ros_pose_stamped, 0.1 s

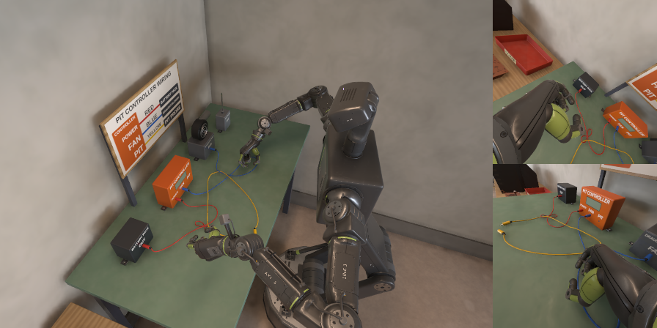R 397 -252 876, -25 45 -86, 88 48 0, 13, tips 17 27 106, 17 67 108, 6 43 74, -10 40 66, -21 39 59. L 476 280 1080, 46 -75 -48, -74 -62 26, 12, tips 17 -28 106, 17 -66 108, 6 -44 74, -10 -40 66, -22 -39 59. Base. Camera 235 816 1963, 12 -70 -70, -98 -18 1
right_pose: {position: {x: 0.3972, y: -0.2525, z: 0.8763}, orientation: {x: -0.493, y: -0.829, z: -0.134, w: 0.229}}
right_gripper: {position: 0.0129}
right_thumb: {thumb_x: 0.0168, thumb_y: 0.0273, thumb_z: 0.1063}
right_index: {index_x: 0.0172, index_y: 0.0669, index_z: 0.1077}
right_middle: {middle_x: 0.0061, middle_y: 0.0435, middle_z: 0.0738}
right_ring: {ring_x: -0.0098, ring_y: 0.0405, ring_z: 0.0657}
right_little: {little_x: -0.0215, little_y: 0.0388, little_z: 0.0594}
left_pose: {position: {x: 0.4764, y: 0.2802, z: 1.0805}, orientation: {x: 0.804, y: -0.307, z: 0.402, w: 0.312}}
left_gripper: {position: 0.0124}
left_thumb: {thumb_x: 0.0172, thumb_y: -0.0276, thumb_z: 0.1062}
left_index: {index_x: 0.0172, index_y: -0.0665, index_z: 0.1080}
left_middle: {middle_x: 0.0061, middle_y: -0.0435, middle_z: 0.0742}
left_ring: {ring_x: -0.0097, ring_y: -0.0403, ring_z: 0.0659}
left_little: {little_x: -0.0215, little_y: -0.0386, little_z: 0.0590}
base: {forward: 0.0000, left: 0.0000, turn_left: 0.000}

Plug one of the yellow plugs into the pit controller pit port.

right_pose: {position: {x: 0.3971, y: -0.2525, z: 0.8763}, orientation: {x: -0.493, y: -0.829, z: -0.134, w: 0.229}}
right_gripper: {position: 0.0128}
right_thumb: {thumb_x: 0.0162, thumb_y: 0.0273, thumb_z: 0.1059}
right_index: {index_x: 0.0169, index_y: 0.0667, index_z: 0.1076}
right_middle: {middle_x: 0.0060, middle_y: 0.0436, middle_z: 0.0740}
right_ring: {ring_x: -0.0098, ring_y: 0.0406, ring_z: 0.0657}
right_little: {little_x: -0.0212, little_y: 0.0388, little_z: 0.0593}
left_pose: {position: {x: 0.4765, y: 0.2804, z: 1.0804}, orientation: {x: 0.804, y: -0.307, z: 0.402, w: 0.312}}
left_thumb: {thumb_x: 0.0172, thumb_y: -0.0275, thumb_z: 0.1069}
left_index: {index_x: 0.0169, index_y: -0.0664, index_z: 0.1079}
left_middle: {middle_x: 0.0061, middle_y: -0.0434, middle_z: 0.0738}
left_ring: {ring_x: -0.0097, ring_y: -0.0403, ring_z: 0.0661}
left_little: {little_x: -0.0213, little_y: -0.0386, little_z: 0.0590}
base: {forward: 0.0000, left: 0.0000, turn_left: 0.002}
